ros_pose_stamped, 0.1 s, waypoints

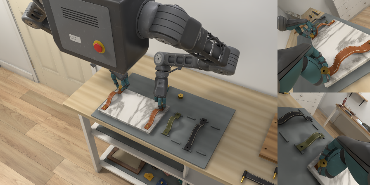R 222 -124 55, 0 0 -100, -94 -33 0, 19, tips 14 30 124, 24 63 126, 6 64 126, -10 41 58. L 219 134 56, 2 0 -100, 3 100 0, 19, tips 16 -30 124, 23 -64 126, 6 -65 125, -10 -41 58. Base. Camera -665 -621 1094, 59 43 -69, 54 -84 -6
right_pose: {position: {x: 0.2219, y: -0.1242, z: 0.0552}, orientation: {x: 0.815, y: -0.579, z: 0.000, w: 0.003}}
right_gripper: {position: 0.0191}
right_thumb: {thumb_x: 0.0145, thumb_y: 0.0297, thumb_z: 0.1243}
right_index: {index_x: 0.0236, index_y: 0.0632, index_z: 0.1258}
right_middle: {middle_x: 0.0061, middle_y: 0.0645, middle_z: 0.1256}
right_ring: {ring_x: -0.0100, ring_y: 0.0413, ring_z: 0.0576}
left_pose: {position: {x: 0.2186, y: 0.1342, z: 0.0558}, orientation: {x: 0.015, y: 1.000, z: 0.001, w: 0.010}}
left_gripper: {position: 0.0192}
left_thumb: {thumb_x: 0.0162, thumb_y: -0.0301, thumb_z: 0.1241}
left_index: {index_x: 0.0235, index_y: -0.0638, index_z: 0.1257}
left_middle: {middle_x: 0.0062, middle_y: -0.0648, middle_z: 0.1252}
left_ring: {ring_x: -0.0099, ring_y: -0.0413, ring_z: 0.0578}
base: {forward: 0.0000, left: 0.0000, turn_left: 0.000}

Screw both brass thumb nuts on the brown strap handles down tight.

right_pose: {position: {x: 0.2204, y: -0.1236, z: 0.0551}, orientation: {x: 0.570, y: -0.821, z: -0.001, w: 0.001}}
right_gripper: {position: 0.0044}
right_thumb: {thumb_x: 0.0154, thumb_y: 0.0413, thumb_z: 0.1214}
right_index: {index_x: 0.0225, index_y: 0.0575, index_z: 0.1243}
right_middle: {middle_x: 0.0060, middle_y: 0.0584, middle_z: 0.1234}
right_ring: {ring_x: -0.0100, ring_y: 0.0420, ring_z: 0.0565}
left_pose: {position: {x: 0.2187, y: 0.1337, z: 0.0557}, orientation: {x: 0.337, y: 0.942, z: 0.003, w: 0.006}}
left_gripper: {position: 0.0042}
left_thumb: {thumb_x: 0.0154, thumb_y: -0.0398, thumb_z: 0.1213}
left_index: {index_x: 0.0228, index_y: -0.0592, index_z: 0.1245}
left_middle: {middle_x: 0.0057, middle_y: -0.0617, middle_z: 0.1241}
left_ring: {ring_x: -0.0099, ring_y: -0.0422, ring_z: 0.0559}
base: {forward: -0.0002, left: -0.0003, turn_left: 0.000}
